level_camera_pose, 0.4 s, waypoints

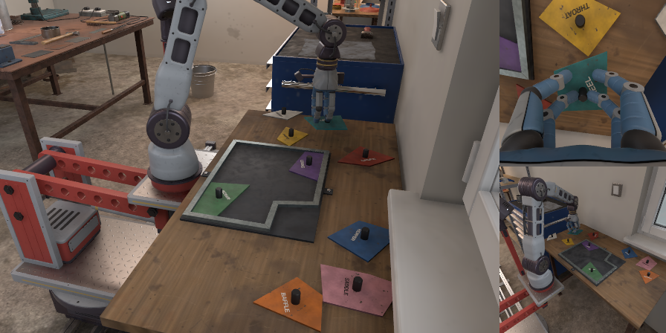R 219 478 1131, -1 100 1, 2 -1 100, 29, tips 18 -23 147, 18 22 147, -18 14 145, -18 -14 145. Base. Camera 1352, 0 50 86, 100 0 0
R555620533499600501502499600029t500500500i500500500m500500500r500500500 B500500500

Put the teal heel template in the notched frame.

R545620525500600500558500582030i500501500m500493497r500507497
